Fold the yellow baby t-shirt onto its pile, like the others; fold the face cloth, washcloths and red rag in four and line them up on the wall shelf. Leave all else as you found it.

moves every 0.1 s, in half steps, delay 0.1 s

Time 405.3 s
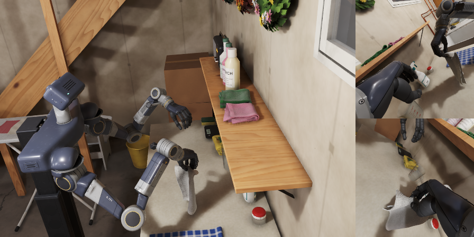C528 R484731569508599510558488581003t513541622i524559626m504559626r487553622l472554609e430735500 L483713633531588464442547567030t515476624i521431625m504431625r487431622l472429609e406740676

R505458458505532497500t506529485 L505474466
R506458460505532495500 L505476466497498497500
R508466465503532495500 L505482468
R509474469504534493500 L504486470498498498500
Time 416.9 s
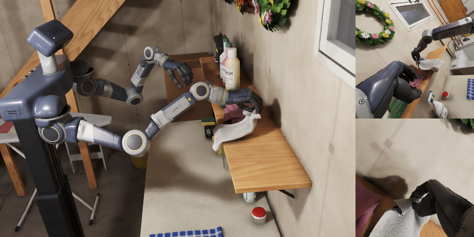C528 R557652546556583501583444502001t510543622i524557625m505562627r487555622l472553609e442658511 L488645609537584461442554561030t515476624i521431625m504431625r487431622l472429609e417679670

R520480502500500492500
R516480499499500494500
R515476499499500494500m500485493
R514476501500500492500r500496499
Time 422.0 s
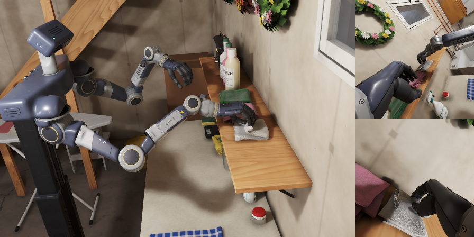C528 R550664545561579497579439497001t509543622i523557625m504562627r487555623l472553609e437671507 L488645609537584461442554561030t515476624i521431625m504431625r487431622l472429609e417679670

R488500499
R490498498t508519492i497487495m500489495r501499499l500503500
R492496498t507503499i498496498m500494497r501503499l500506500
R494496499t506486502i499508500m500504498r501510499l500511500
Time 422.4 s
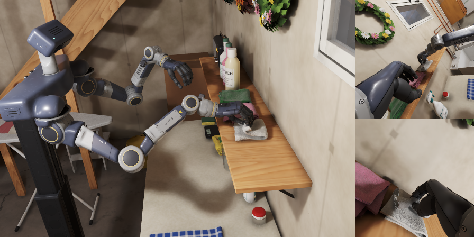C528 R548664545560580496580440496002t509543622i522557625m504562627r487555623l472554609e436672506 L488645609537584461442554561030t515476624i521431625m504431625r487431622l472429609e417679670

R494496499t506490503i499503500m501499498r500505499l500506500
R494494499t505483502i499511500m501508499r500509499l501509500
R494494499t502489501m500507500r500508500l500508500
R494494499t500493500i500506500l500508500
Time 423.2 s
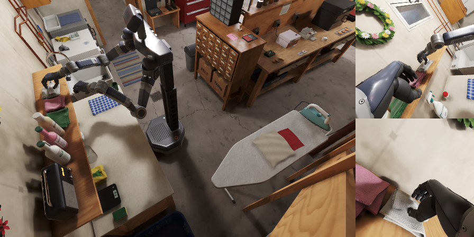C556 R247738487445580475427440466030t515524624i521569625m504570625r488570622l473571609e327747573 L329720458449584517580554472030t515476624i521431625m504431625r487431622l472429609e420754436

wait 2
R506500502502498494500
R512500502504498485500
R518502500509498476500
R524502502512496473500
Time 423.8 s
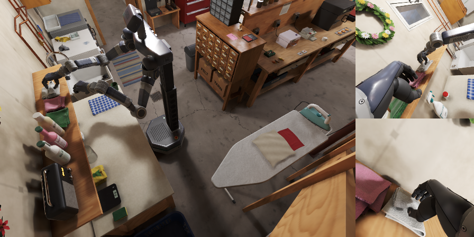C556 R248738487452584477424446464030t515524624i521569625m504570625r488570622l473571609e326745572 L329720458449584517580554472030t515476624i521431625m504431625r487431622l472429609e420754436

R530502504512496476500
R536502507510496482500
R536500509507498485500
R535500511507498485500
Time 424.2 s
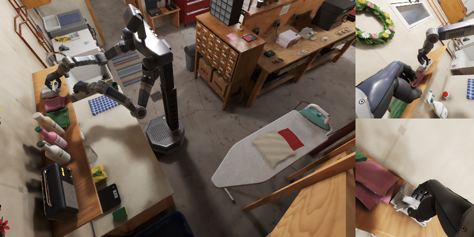C556 R255740488467593483417463458030t515524624i521569625m504570625r488570622l473571609e325741570 L329720458449584517580554473030t515476624i521431625m504431625r487431622l472429609e420754436

R535498511507498488500
R534498512506496489500e496492505
R534498515504496493500
R532496518504496493500
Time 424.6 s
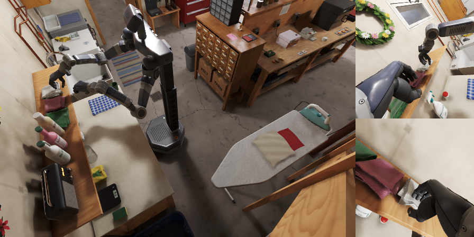C556 R262740490475596486415471455030t515524624i521569625m504570625r488570622l473571609e325740570 L329720458449584517580554472030t515476624i521431625m504431625r487431622l472429609e420754436

R529490519504496493500
R522482521502498494500
R516476521503500497500
R512472523503500497500
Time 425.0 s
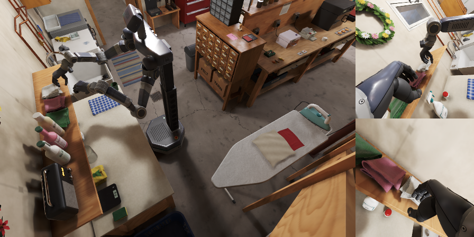C556 R268737494480597488415477453030t515524624i521569625m504570625r488570622l473571609e324740572 L329720458449584517580554472030t515476624i521431625m504431625r487431622l472429609e420754436

R511470525503500497500
R511472525
R505472525501500498500
R500472528
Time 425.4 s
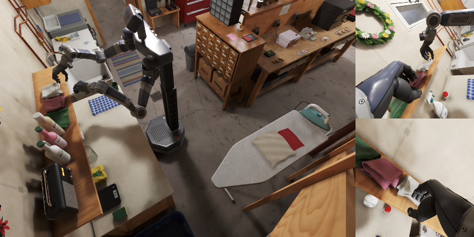C556 R270732498481598489415479453030t515524624i521569625m504570625r488570622l473571609e323737573 L329720458449584517580554473030t515476624i521431625m504431625r487431622l472429609e420754436

R496474530
R496476530
R496476530
R497476529
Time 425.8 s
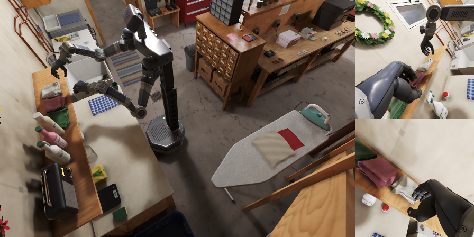C556 R269726504482598490414479453030t515524624i521569625m504570625r488570622l473571609e322735576 L329720458449584517580554472030t515476624i521431625m504431625r487431622l472429609e420754436

R499480523
R500484516
hold
R502496504
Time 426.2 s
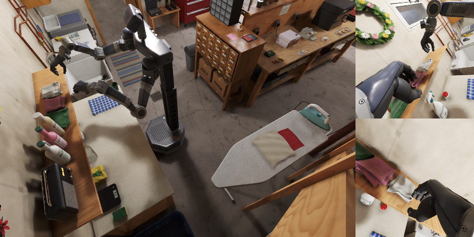C556 R269723508482598490415479452030t515524624i521569625m504570625r488570622l473571609e321733578 L329720458449584517580554472030t515476624i521431625m504431625r487431622l472429609e420754436

hold
hold
R497504497498500499500t500504500i500495500m500495500r500495500l500495500
R492508491500500497500
R487512481503500497500i500494500m500495500r500494500l500495500e499486486
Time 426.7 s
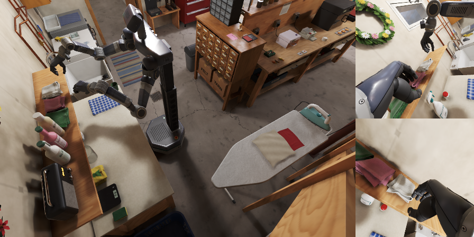C556 R268723508483598489414480453026t515526624i521567626m504567625r488567622l472569610e321733578 L329720458449584517580554472030t515476624i521431625m504431625r487431622l472429609e420754436

R483516473504500495500t500503501m500496500l500497500
R480518471502500494500t500503501
R480518471501500496500t500501500m500499500
R480518473503500497500t500505498i500497499m500498499
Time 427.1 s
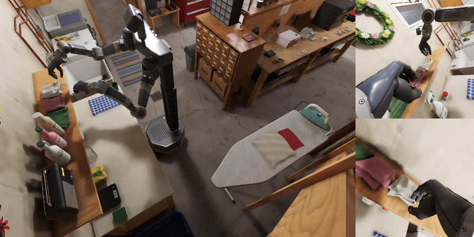C556 R263727502487599492414484452018t515529625i521562626m504563625r488563622l472565610e321730574 L329720458449584517580554472030t515476624i521431625m504431625r487431622l472429609e419754436

R482518475504500495500t500502500i501500500m500500499
R485518474504500495500m500501500
R486522476503500497500m500501501
R489524475501500496500i500501500
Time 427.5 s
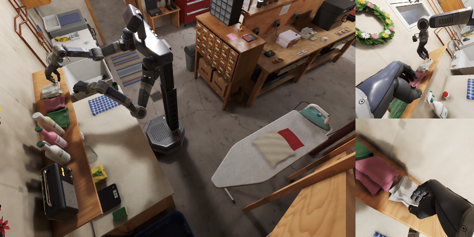C556 R259731496490599494413489452016t515532625i522562625m504563625r488563622l472565610e322727568 L329720458449584517580554472030t515476624i521431625m504431625r487431622l472429609e420754436

R489526475502500494500
R491526477502500494500
R492528478504500495500
R497532487
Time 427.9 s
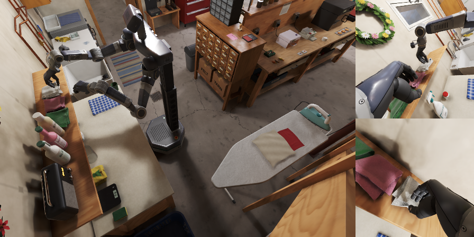C556 R257737490495600496413494451016t515532625i521563625m504563626r488563622l472565610e324724562 L329720458449584517580554473030t515476624i521431625m504431625r487431622l472429609e420754436

R501534498500500500500
R502530504
R501522506
hold
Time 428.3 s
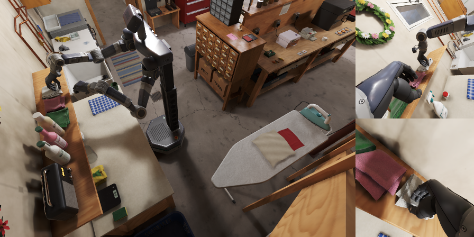C556 R256744489496600497413495451016t515532625i521563625m504563626r488563622l472565610e325726560 L329720458449584517580554473030t515476624i521431625m504431625r487431622l472429609e420754436

R502506504
hold
Ri499500501
R502502504
R502496507
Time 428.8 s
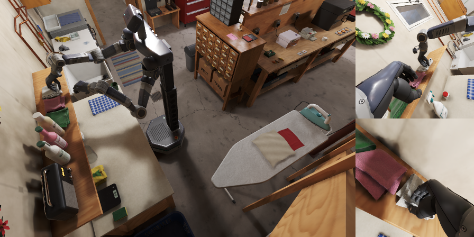C556 R256745489495600497413494451015t515532625i521562626m504562625r488563622l472565610e325727561 L329720458449584517580554473030t515476624i521431625m504431625r487431622l472429609e420754436

R501488508i500501500
R498480512
R497472513
R492470519
